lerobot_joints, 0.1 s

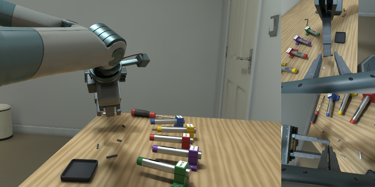R joints 67 22 -74 84 -81 59 -143, 634 91 904, -8 71 -69, 21 -67 -71, 3. L joints 73 49 -89 106 94 -39 -25, 628 108 901, 21 -68 -70, -96 -29 0, 44. Torso joints 711. Camera 755 -579 1088, -5 98 -19, 100 6 2
{"right_j1.pos": 67.1, "right_j2.pos": 21.6, "right_j3.pos": -74.5, "right_j4.pos": 84.4, "right_j5.pos": -81.2, "right_j6.pos": 58.6, "right_j7.pos": -142.9, "right_grip.pos": 3, "left_j1.pos": 73.3, "left_j2.pos": 49.4, "left_j3.pos": -88.5, "left_j4.pos": 105.5, "left_j5.pos": 94.1, "left_j6.pos": -39.3, "left_j7.pos": -25.4, "left_grip.pos": 34, "t1.pos": 710.8}

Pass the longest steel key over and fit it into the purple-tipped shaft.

{"right_j1.pos": 67.3, "right_j2.pos": 21.6, "right_j3.pos": -74.6, "right_j4.pos": 84.6, "right_j5.pos": -81.5, "right_j6.pos": 58.6, "right_j7.pos": -142.2, "right_grip.pos": 0, "left_j1.pos": 74.8, "left_j2.pos": 51.4, "left_j3.pos": -89.0, "left_j4.pos": 106.8, "left_j5.pos": 96.1, "left_j6.pos": -39.7, "left_j7.pos": -26.5, "left_grip.pos": 34, "t1.pos": 710.7}
